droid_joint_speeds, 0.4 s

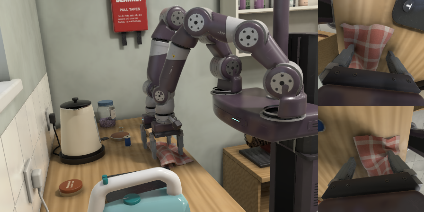R joints -4 24 33 108 -1 15 -86, 378 -167 31, -1 -1 -100, -100 -2 1, 90. L joints -39 35 24 96 0 24 -50, 366 -54 30, 0 0 -100, 100 3 0, 90. Torso joints 783. Base. Camera 624 969 478, -22 -94 -25, -97 24 -7

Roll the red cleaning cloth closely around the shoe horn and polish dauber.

[0.01, 0.12, 0.01, -0.10, 0.01, -0.02, -0.01, 0.40, 0.03, 0.11, 0.00, -0.09, -0.02, -0.01, -0.01, 0.40, 0.000, 0.000, 0.000, 0.000]
